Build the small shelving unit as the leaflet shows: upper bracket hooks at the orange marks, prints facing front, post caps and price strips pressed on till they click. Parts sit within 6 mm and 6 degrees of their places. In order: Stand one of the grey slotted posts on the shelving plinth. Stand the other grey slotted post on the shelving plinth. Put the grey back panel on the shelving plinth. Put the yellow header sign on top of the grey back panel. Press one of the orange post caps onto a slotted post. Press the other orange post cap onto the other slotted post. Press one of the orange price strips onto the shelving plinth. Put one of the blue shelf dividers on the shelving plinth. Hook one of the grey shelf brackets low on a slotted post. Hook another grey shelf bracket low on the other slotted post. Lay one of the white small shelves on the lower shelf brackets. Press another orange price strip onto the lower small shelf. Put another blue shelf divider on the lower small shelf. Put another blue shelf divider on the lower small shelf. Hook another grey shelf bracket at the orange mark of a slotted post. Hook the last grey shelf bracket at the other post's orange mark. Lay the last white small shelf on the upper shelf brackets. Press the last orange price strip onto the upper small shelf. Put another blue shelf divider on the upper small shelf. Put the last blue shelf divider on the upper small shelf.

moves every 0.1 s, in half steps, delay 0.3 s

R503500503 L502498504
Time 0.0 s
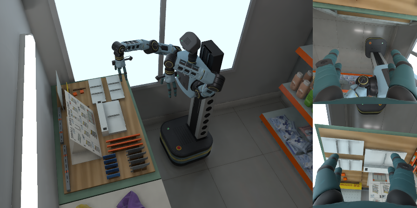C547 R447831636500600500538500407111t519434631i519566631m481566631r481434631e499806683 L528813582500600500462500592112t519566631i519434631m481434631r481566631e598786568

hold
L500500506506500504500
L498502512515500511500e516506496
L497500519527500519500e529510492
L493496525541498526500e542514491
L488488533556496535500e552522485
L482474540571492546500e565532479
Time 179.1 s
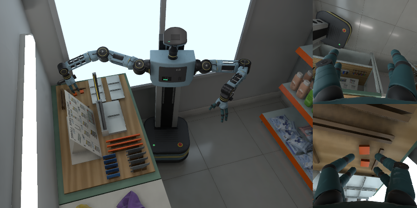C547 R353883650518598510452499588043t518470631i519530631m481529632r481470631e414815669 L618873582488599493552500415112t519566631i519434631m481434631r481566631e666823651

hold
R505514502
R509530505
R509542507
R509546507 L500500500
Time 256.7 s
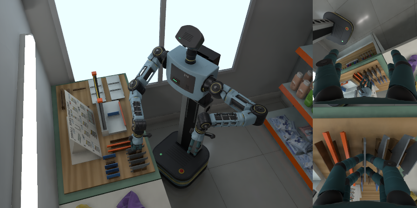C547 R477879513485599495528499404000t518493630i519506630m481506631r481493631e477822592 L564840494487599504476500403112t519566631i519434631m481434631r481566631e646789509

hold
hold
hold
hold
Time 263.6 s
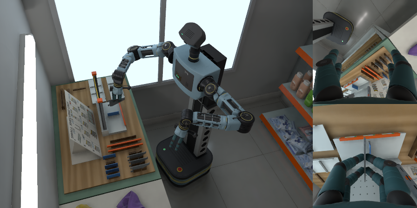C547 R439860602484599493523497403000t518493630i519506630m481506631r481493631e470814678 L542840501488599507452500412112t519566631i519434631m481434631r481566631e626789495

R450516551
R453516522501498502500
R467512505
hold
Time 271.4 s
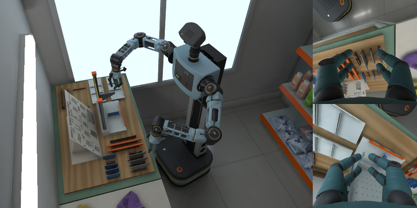C547 R437851627489599488573500431014t518485631i519515631m481516631r481484631e480802700 L501862503486599501503501400047t519531631i519467631m481465632r481535632e585818492

R552474515502452499500 L456524503497482503500t500496500i500505500m500506500r500494500
R552476515501454497500 Lm500502499r500498499
R552476515501454497500 Lt500494498i500507498m500507497r500493497
R552476515501454497500 Lt500499500i500502500m500503500r500497500
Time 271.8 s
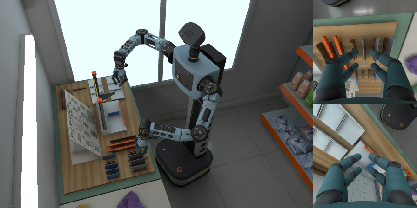C547 R445847629493599487589500453014t518485631i519515631m481516631r481484631e484798705 L484872504486599497524501403020t519517631i519480631m481479632r481521632e569822499

R549476514502454499500
R547476513502456499500
R540480512502464499500
R530484509502472499500
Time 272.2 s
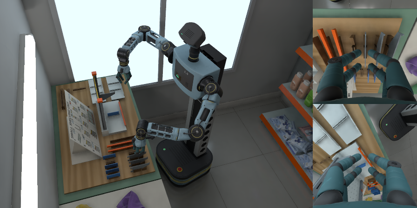C547 R453843632497599486598500478014t518485631i519515631m481516631r481484631e487793709 L482873504486599496528500404012t519513630i519486630m481485630r481515630e566823500

R520490507
hold
hold
hold
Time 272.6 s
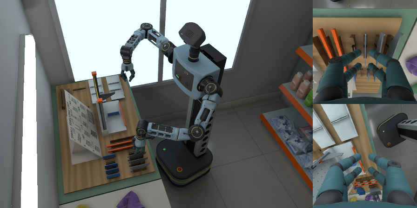C547 R459840634500599486600500500014t518485631i519515631m481516631r481484631e491790711 L482873504485599496528500404014t519515631i519485631m481485631r481515631e566823500

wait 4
L502498499
hold
hold
L500512500
L497528499501500502500
L497542499
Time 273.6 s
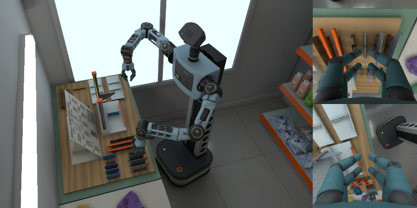C547 R460839634501599487600500503014t518485631i519515631m481516631r481484631e491790711 L482873504485599496528500404014t519515631i519485631m481485631r481515631e566823500

L495548498
L495544498
L497538497
L499526498
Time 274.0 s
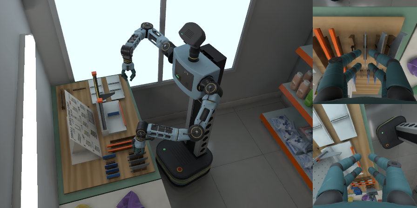C547 R460839634501599487600500503014t518485631i519515631m481516631r481484631e491790711 L481877504485599496528500404014t519515631i519485631m481485631r481515631e566824501

hold
hold
Lt500495500i500505500m500506500r500494500
hold
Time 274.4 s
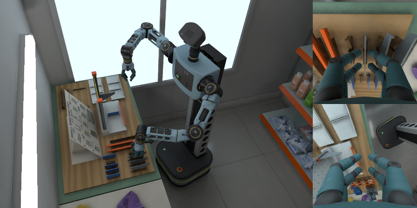C547 R460839634501599487600500503014t518485631i519515631m481516631r481484631e491790711 L480884503485599496528500404014t519515631i519485631m481485631r481515631e565826503

Lt500494500i500505500m500506500r500494500
Lt500494500i500505500m500506500r500494500
Lt500494500i500505500m500506500r500494500
Li500505500
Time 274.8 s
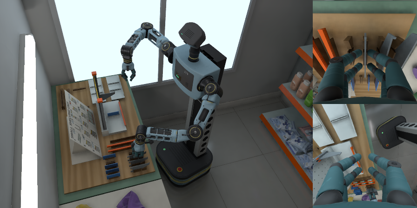C547 R460839634501599487600500503014t518485631i519515631m481516631r481484631e491790711 L480884503485599496528500404008t519512631i519487631m481488632r481512632e565826503

Lt500496498i500505498m500507497r500493497
Lt500488494i500517491m500519490r500482490
Lt500481488i500527482m500529481r500472481
Lt500479487i500530480m500531478r500469478
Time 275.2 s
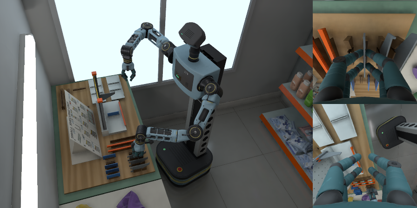C547 R460839634501599487600500503014t518485631i519515631m481516631r481484631e491790711 L480884503485599496528500404000t519507632i519491632m481492633r481508632e565826503

Lt500480488i500529481r500470479
R504498500
L503494501t500481489m500530479
L503482501
L503464501
L503450501
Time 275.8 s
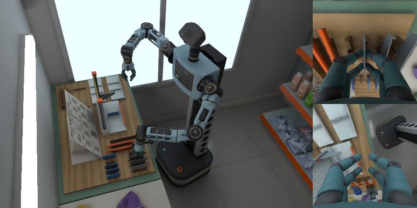C547 R460839634501599487600500503014t518485631i519515631m481516631r481484631e491790711 L480884503485599496528500404000t519506631i519493631m481493631r481506631e565826503

L502444499
L502448499
L502454499
L502468499
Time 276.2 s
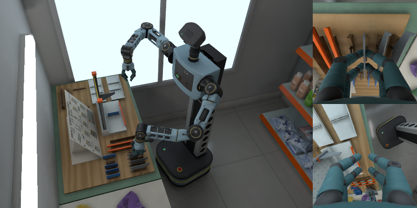C547 R460839634501599487600500503014t518485631i519515631m481516631r481484631e491790711 L480879504485599496528500404000t519506631i519493631m481493631r481506631e565825502

hold
hold
hold
hold
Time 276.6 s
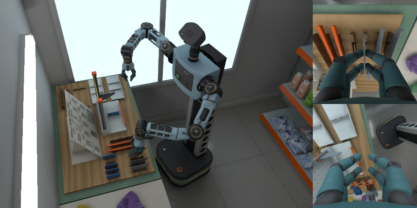C547 R460839634501599487600500503014t518485631i519515631m481516631r481484631e491790711 L480872504485599496528500404000t519506631i519493631m481493631r481506631e565823501

B500501499
B503506490
B509516473
B515526456
B519532446
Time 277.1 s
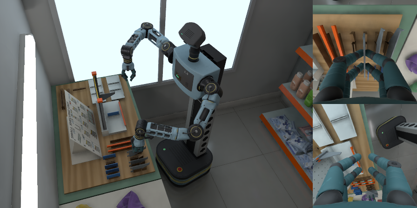C547 R461839634501599487600500503014t518485631i519515631m481516631r481484631e492790711 L479872504485599496528500404000t519506631i519493631m481493631r481506631e564822500

B521535442
B520534444
B516528453
B510518468
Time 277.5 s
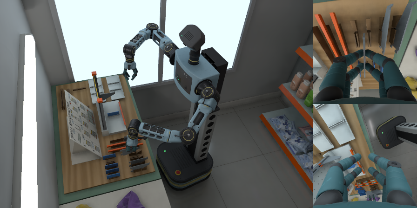C547 R464839636499599487600500491014t518485631i519515631m481516631r481484631e503790709 L467872504484599498517500401000t519506631i519493631m481493631r481506631e551822491

B504507486
hold
hold
hold
